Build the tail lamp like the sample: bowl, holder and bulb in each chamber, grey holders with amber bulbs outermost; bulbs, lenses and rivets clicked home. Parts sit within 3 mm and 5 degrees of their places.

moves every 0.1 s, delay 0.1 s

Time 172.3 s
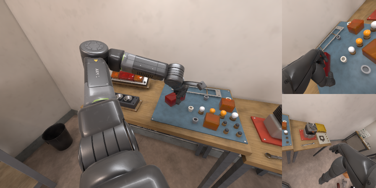C538 R598537249500600500593500537096t515488623i521606624m504606625r487607622l472604602e594520169 L548605365500600500442499419021t516479606i517429607m506456573r490460565l479460559e456537353 E569536

L527504492i500499500m500500501r500500501l500500501e535482503
L530508490i500499500m500500501e541479501
L526511492
L514512495
L504509498
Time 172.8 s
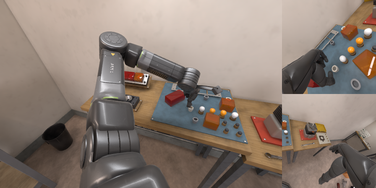C538 R598537249500600500593500537096t515488623i521606624m504606625r487607622l472604602e593520169 L559609362500600500441500419020t516478606i517429607m506456574r490460566l479461560e473529354 E569536

hold
hold
hold
hold
hold
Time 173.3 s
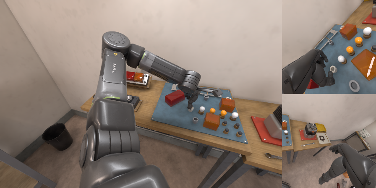C538 R598537249500600500593500537096t515488623i521606624m504606625r487607622l472604602e594520169 L560611362500600500441500419020t516478606i517429607m506456574r490460566l479461560e473530354 E569536

hold
L499499499
L498499499
hold
hold
hold
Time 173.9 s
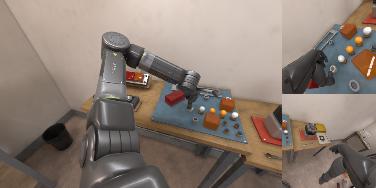C538 R598537249500600500593500537096t515488623i521606624m504606625r487607622l472604602e594520169 L559611362500600500441500419020t516478606i517429607m506456574r490460566l479461560e473530354 E569536

L498506498
L498512498
L498515498
L499511499
L500506499
L500502499
